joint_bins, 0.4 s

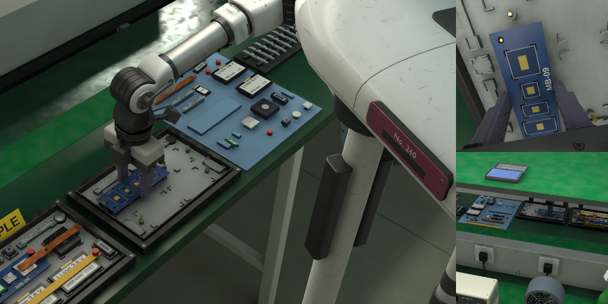R joints 14 97 -102 119 -90 76 -10, 544 297 31, 1 1 -100, -91 -42 -1, 51. Torso joints 581. Base. Camera -419 656 1040, 64 -38 -67, -44 -89 7

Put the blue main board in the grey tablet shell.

127 126 125 127 125 126 128 105 128 128 128 128
